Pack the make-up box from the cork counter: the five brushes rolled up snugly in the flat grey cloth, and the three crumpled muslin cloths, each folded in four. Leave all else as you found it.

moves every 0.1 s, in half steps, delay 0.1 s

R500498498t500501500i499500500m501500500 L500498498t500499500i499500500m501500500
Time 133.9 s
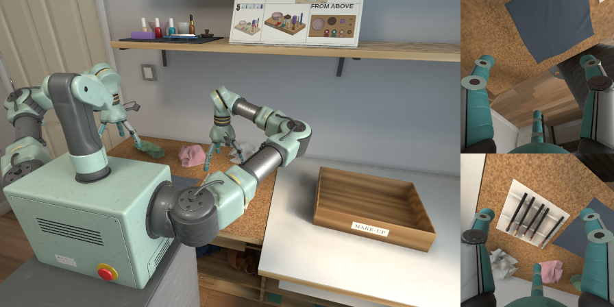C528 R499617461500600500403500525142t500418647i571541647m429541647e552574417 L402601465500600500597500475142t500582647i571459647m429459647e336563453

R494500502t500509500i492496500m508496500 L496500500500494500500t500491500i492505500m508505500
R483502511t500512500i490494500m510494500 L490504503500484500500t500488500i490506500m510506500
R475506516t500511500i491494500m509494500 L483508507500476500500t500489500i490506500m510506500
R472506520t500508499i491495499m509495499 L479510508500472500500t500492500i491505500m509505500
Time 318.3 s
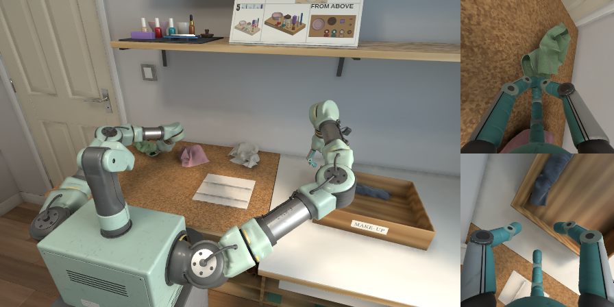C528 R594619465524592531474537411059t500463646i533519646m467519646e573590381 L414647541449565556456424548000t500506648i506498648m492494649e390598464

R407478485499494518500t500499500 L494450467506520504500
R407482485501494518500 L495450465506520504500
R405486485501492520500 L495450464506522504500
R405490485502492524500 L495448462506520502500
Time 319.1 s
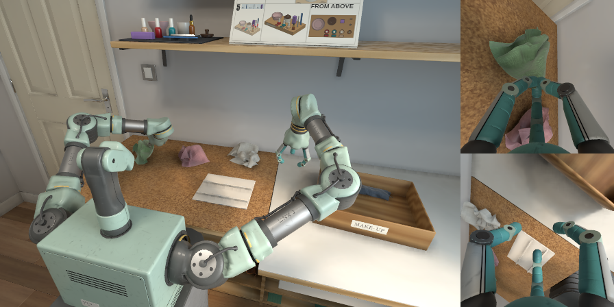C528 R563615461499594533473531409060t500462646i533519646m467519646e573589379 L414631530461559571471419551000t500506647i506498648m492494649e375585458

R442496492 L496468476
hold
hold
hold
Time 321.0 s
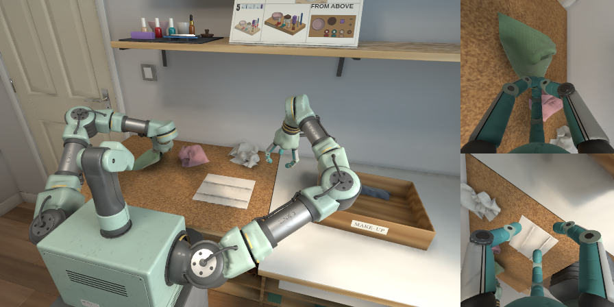C528 R553615460491594533473529408060t500462646i533519646m467519646e574591379 L428631507467567567470425560000t500506647i506498648m492494649e379578455

L534516446490498495500
L534518446490498495500
L534518446490498495500
L534518446490500495500
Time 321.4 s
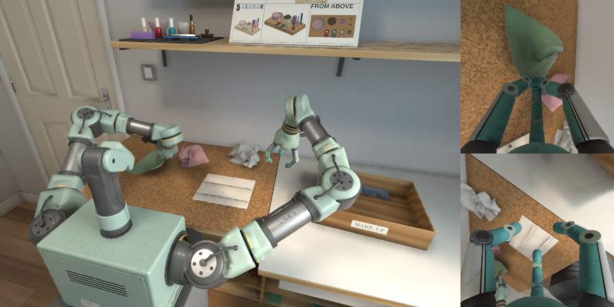C528 R553615460491594533473529408060t500462646i533519646m467519646e574591379 L433634499467570563468429563000t500506647i506498648m492494649e383578455

L534518446488500495500
L532518448488500495500
L532520448488500493500
L530522448488500493500
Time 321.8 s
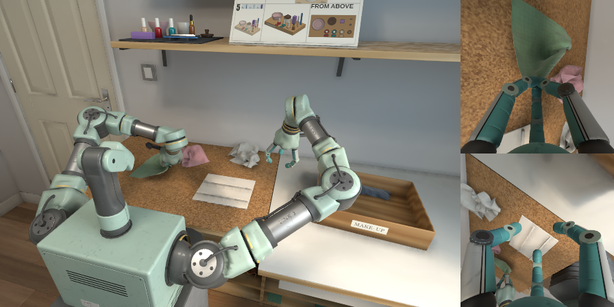C528 R553615460491594533473529408060t500462646i533519646m467519646e574591379 L440638490469575559466434567000t500506647i506498648m492494649e388579456

L530522448488500493500
L530524448488500495500
L530524448488500495500
L530526448488500493500
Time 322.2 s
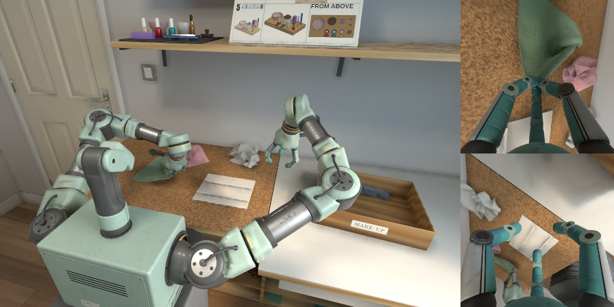C528 R553615460491594533473529408060t500462646i533519646m467519646e574591379 L446643480472580553463441572000t500506647i506498648m492494649e394582457

L530526450488500493500
L528526450488500493500
L528526450488500493500
L526526452490500495500
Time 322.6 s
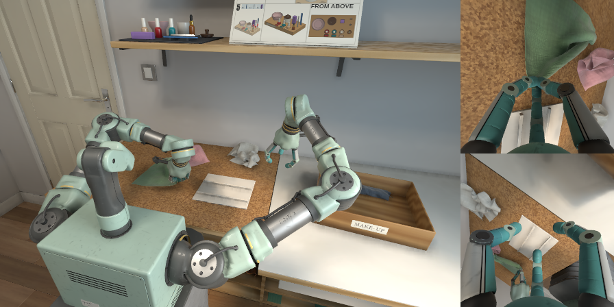C528 R553615460491594533473529408060t500462646i533519646m467519646e574591379 L451648472475584548461446575000t500506647i506498648m492494649e398585459

L516518467492500495500
L507508482496500498500
hold
hold
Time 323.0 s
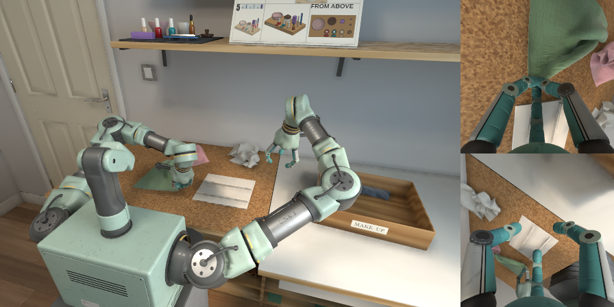C528 R553615460491594533473529408060t500462646i533519646m467519646e574591379 L454651467477587544460450577000t500506647i506498648m492494649e401588460

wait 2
R486498497498502500500t500502500i498499500m502499500
R472498498t500511500i491495500m509495500 Lt500488492i484508488m518512487
R458498499496504500500t500503500i497498500m503498500 Lt500502497i498499495m504503494
R450500500494504500500t500506498i492495498m508495498 L498496498t500501499i499499498m502503497
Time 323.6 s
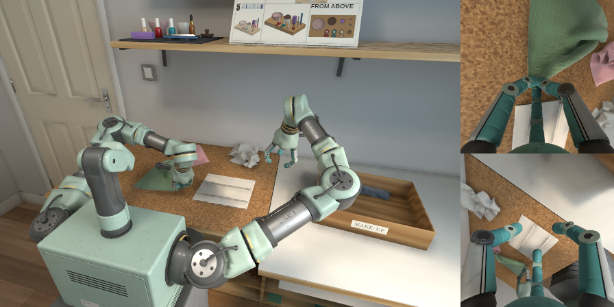C528 R552615460491594532473529408053t500466647i530517646m470517646e573590380 L454651467477587544460450577000t500506647i506498648m492494649e401588460

R444502502494506500500t500504500i496498500m504498500 L501488492t500511500i508493500m493497499
R440504502494504500500t500504501 L503478486t500520500i517487500m484492499
R436504503494504500500t500500501i501501501m499501501 L503466480t500520500i519488500m482490500
R432504503494504500500t500503499i495497499m505497499 L501460482t500510500i511493500m489494500
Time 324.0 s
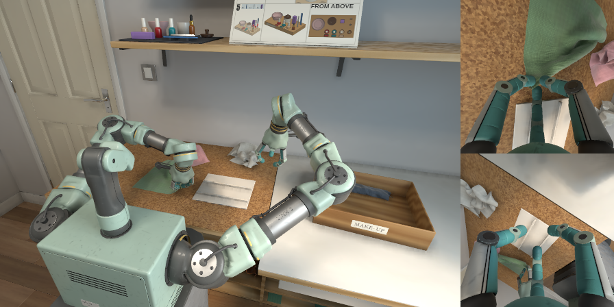C528 R543616460493595529470526408040t500472646i524514646m476514646e571589384 L455649466477587544460450577016t500517646i513492646m486492646e402587459

R427504505494504500500t500501500i501500500m499500500 L484460493490510495500i503498501m496498501
R423506506494504500500t500504499i496497499m504497499 L461466507479518492500
R415508508492506499500t500500501i501501501m499501501 L428470523471524488500i499501500m501501500
R405512511490506499500 L403474533467526488500
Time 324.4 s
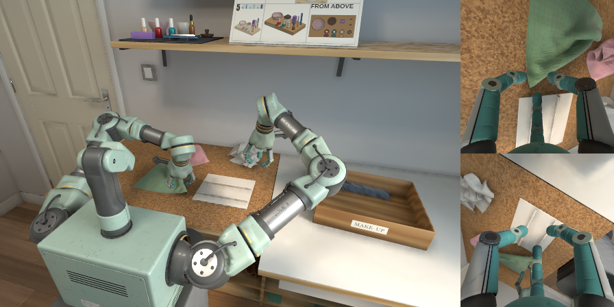C528 R529617461494597525468522408035t500475646i522512646m478513646e566587392 L452643465482590539464457583040t500528646i524486647m476486647e391585459

R395516512490506499500 L391478538467526488500
R385522513488506499500t500499500m499500500 L391484536469526490500
R377526515490506499500 L401494533475524492500
R373530515488508499500 L412504528480520495500
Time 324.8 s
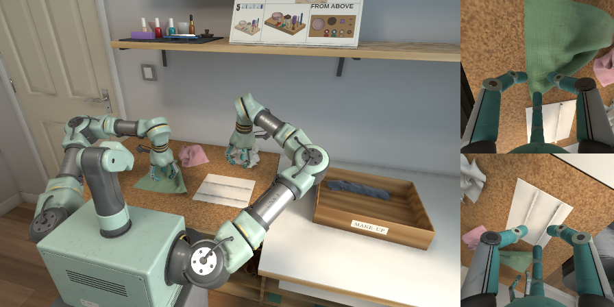C528 R514620463495598520465517408038t500473647i523514647m477514647e559585400 L436640470493597524474475593038t500528646i523486646m476487647e371588459

R372534517490508499500 L416514528484518497500
R376536517488506499500 L418520526486516499500
R383536515490506499500 L418526526488516499500
R391536514490506497500 L422530524488518501500
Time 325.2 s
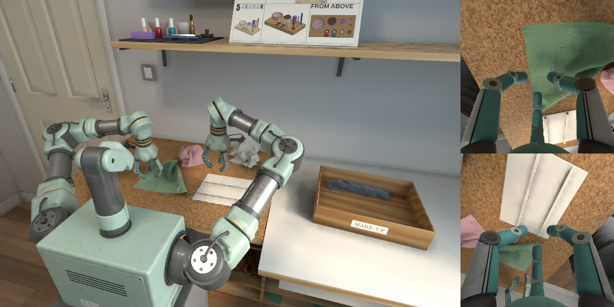C528 R489627467497599512460510409038t500473647i523514647m477513646e542586417 L419642476498599513486487598038t500528646i523486646m476487646e351594454

R401540513490506497500 L430530521486518499500
R409544511492504499500 L441526518486518499500
R413552512492504499500 L457520513486516499500
R415554512494502500500 L471514508488516499500
